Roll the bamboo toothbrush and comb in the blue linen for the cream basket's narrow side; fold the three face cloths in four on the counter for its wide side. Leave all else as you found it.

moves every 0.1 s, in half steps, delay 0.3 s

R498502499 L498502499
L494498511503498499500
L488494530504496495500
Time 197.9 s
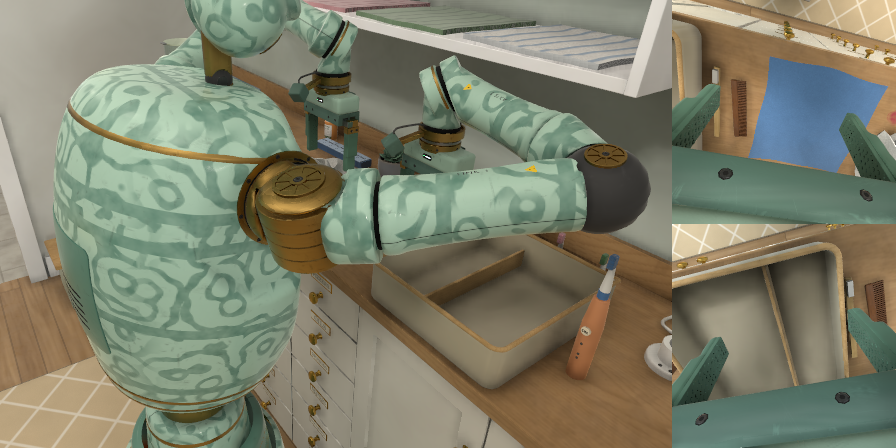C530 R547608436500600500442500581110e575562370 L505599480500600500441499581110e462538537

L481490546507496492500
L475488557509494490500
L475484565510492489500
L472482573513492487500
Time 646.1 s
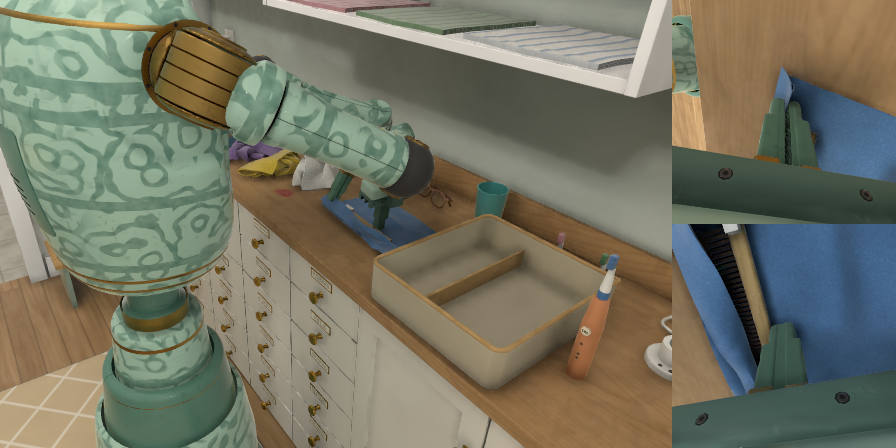C530 R534653507491599514585500553000e533582429 L508647532455586476576551541002e467575527

R507466498
R506470494501500498512
R508476482502500488500
R507484466501502477515
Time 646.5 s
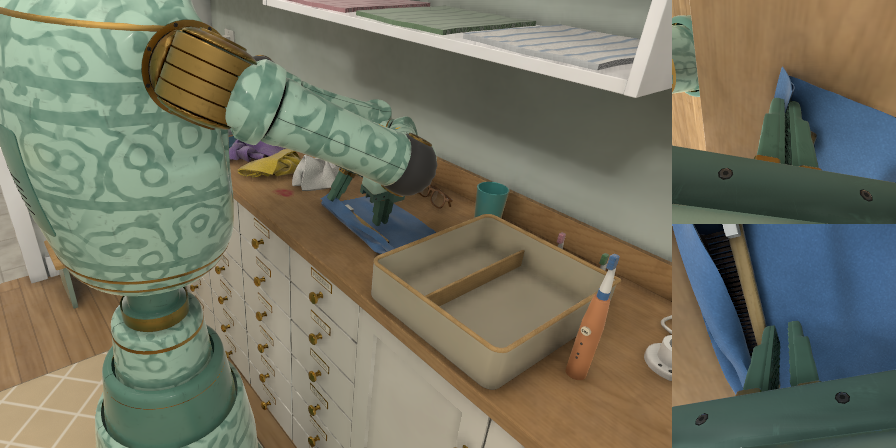C530 R535648507491599514585500553010e534580429 L508647532455586476576551541002e467575527

R505486445503502472500
R504488428504502470513
R504492428504502470500
R503494440503504472506
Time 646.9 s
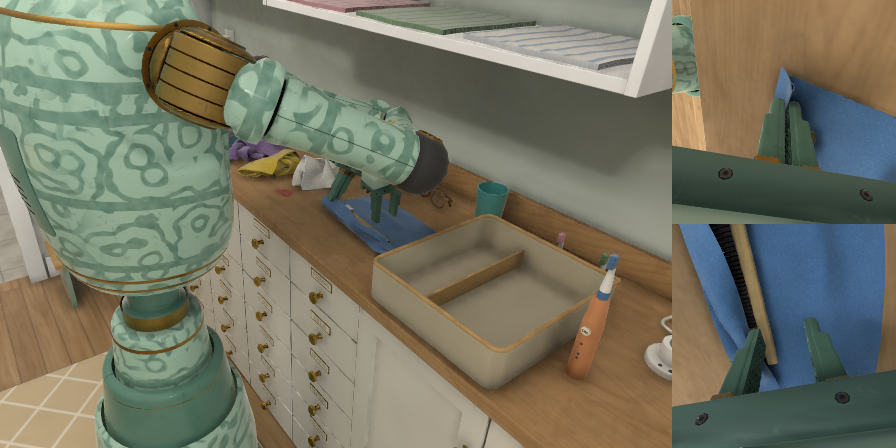C530 R536643502503599515584489553037e537578424 L508647532455586476576551541002e467575527

R501500465501502477500e509480478
R501508484499502483500e507480498 Le499500504
R502520494e506486508
R501530498e503490509
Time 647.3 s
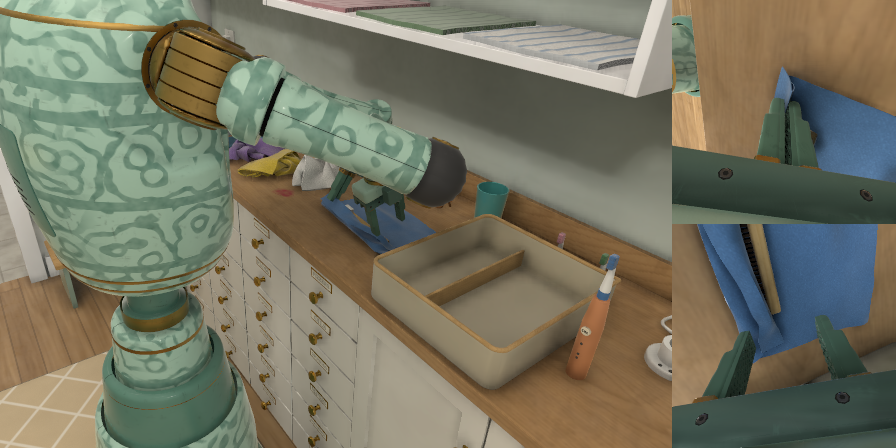C530 R537641487526595518580468550056e540574409 L508647532455586476576551541002e467575526

R500522500500500500500e502492507
hold
hold
hold
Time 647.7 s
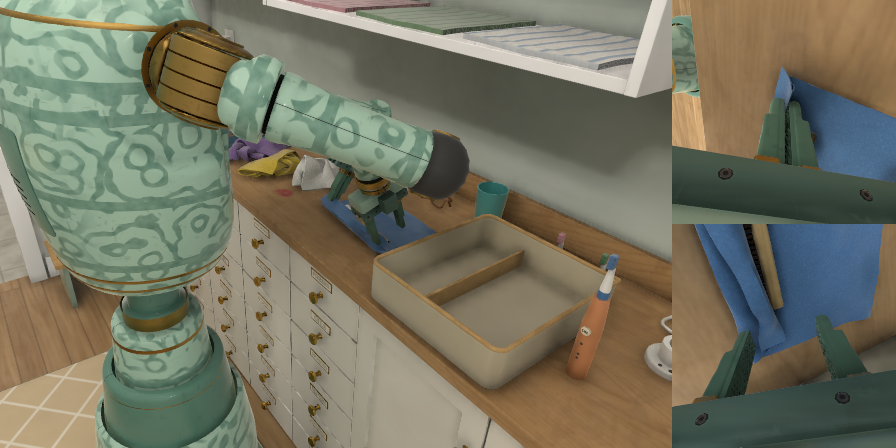C530 R538645486530594518579465550056e540573410 L508647532455586476576551541002e467575527

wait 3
R501506498
R501510498
R501514498
R503514499
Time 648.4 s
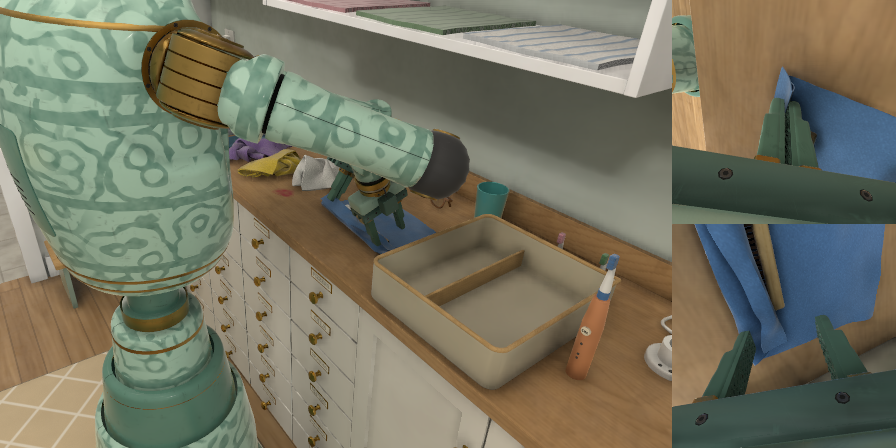C530 R537646486530594518579465550056e540573410 L508647532455586476576550541002e467575527

R503514499
R502512501
R504508501
R507506504
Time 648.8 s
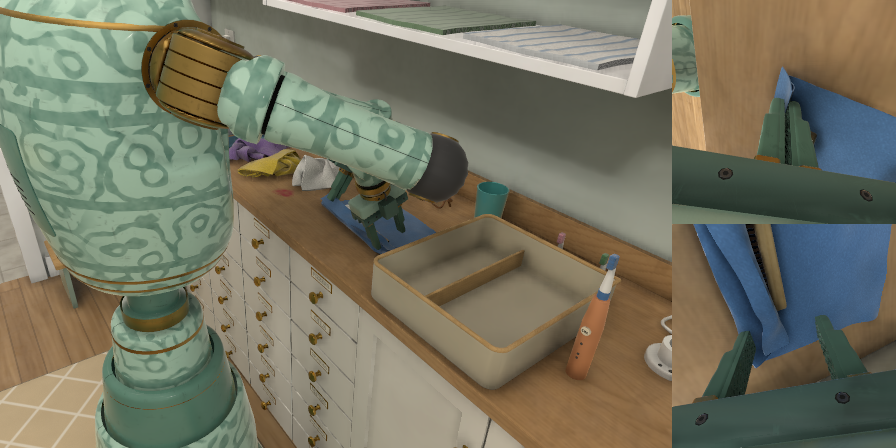C530 R538648486530594518579465550056e540574410 L508647532455586476576551541002e467575527

R508504507
R510502507
R510500507
R508500507
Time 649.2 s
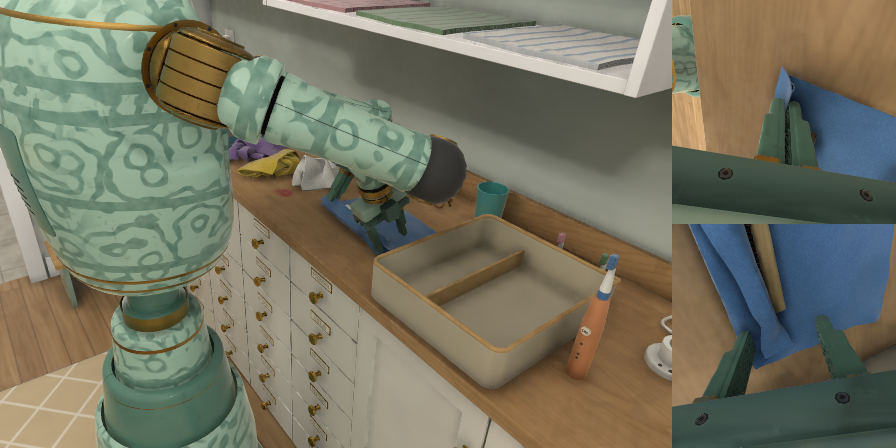C530 R539650487530594518579465550056e540575411 L508647532455586476576550541002e467575527

R507500504
R506500502
R504500501
hold
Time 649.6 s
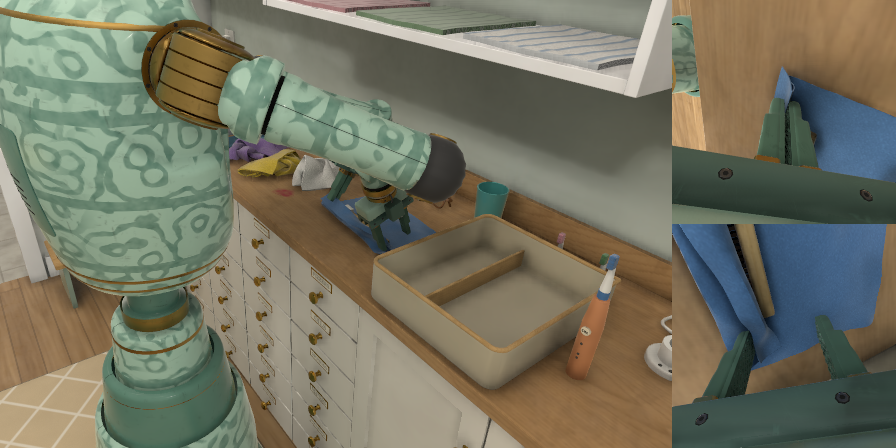C530 R541649488530594518579465550056e540575412 L508647532455586476576551541002e467575527

hold
hold
R502502501
R505500504
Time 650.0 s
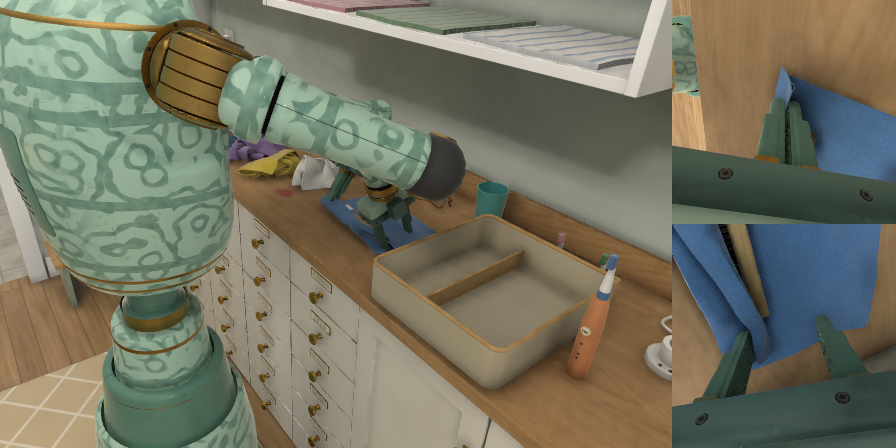C530 R542649488530594518579465550056e540574412 L508647532455586476576551541002e467575527

R507500504
R507500504
R508500507
R510498507
R510498507
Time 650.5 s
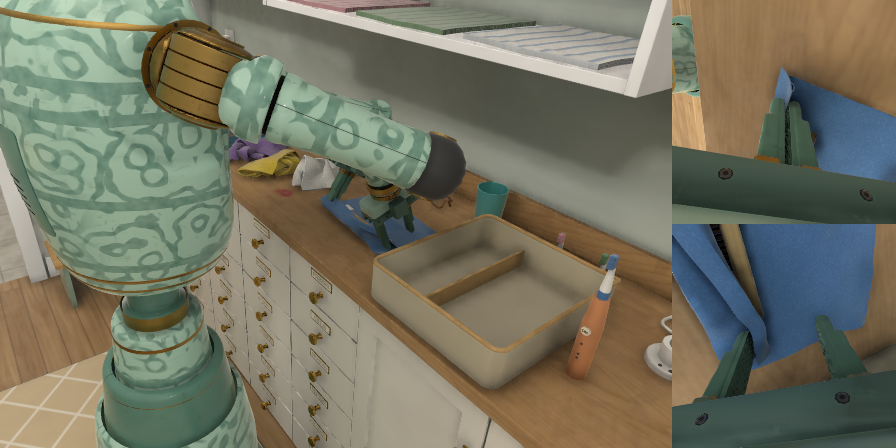C530 R544649489530594518579465550056e540574412 L508647532455586476576551541002e467575527

R508500507
R507500504
R505500504
hold
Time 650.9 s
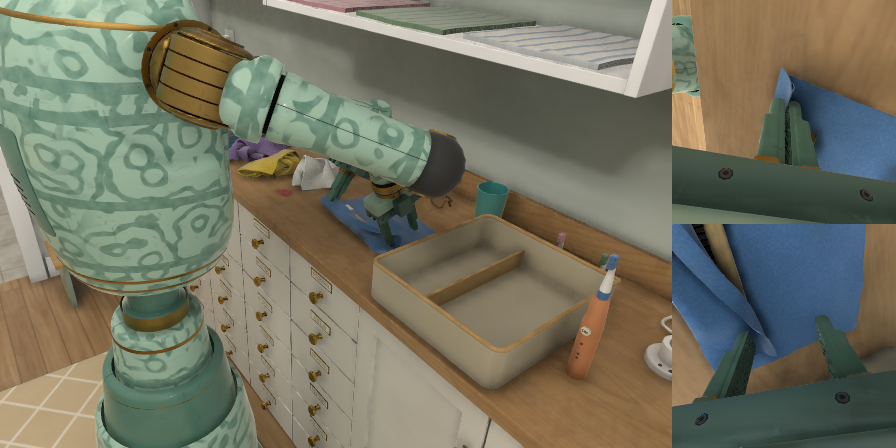C530 R546648491530594518579465550056e540574414 L508647532455586476576551541002e467575527

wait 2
R500502500
R505502504
R506502508
R503502511504500501500
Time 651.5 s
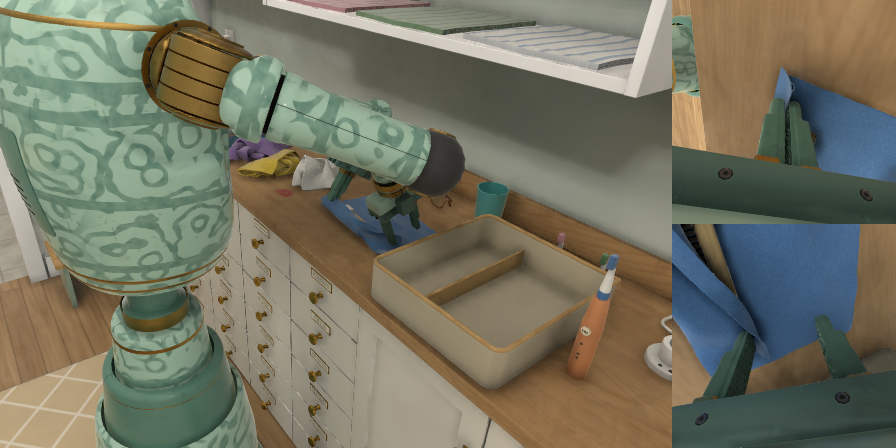C530 R547648491530594518579465550056e540574414 L508647532455586476576551541002e467575527

R499502510507500504500
R495502509509500505500
R493502510509500505500
R490502511508500507500
